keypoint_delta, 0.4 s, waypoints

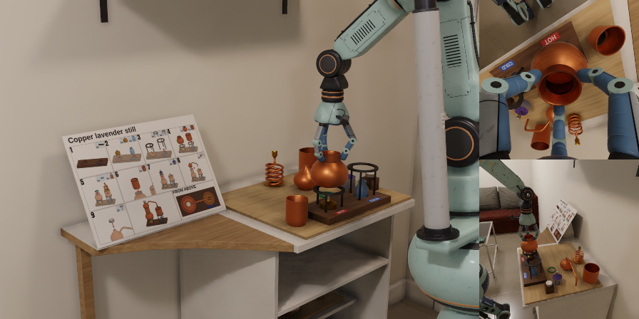R 248 454 1654, 0 100 -1, -96 0 29, 54, tips 0 -35 146, 31 18 146, -30 17 147. Base. Camera 640, 0 27 96, 100 0 0

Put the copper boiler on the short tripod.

R501514499485499505514499496t500508498i489494496m511495497 B500500500
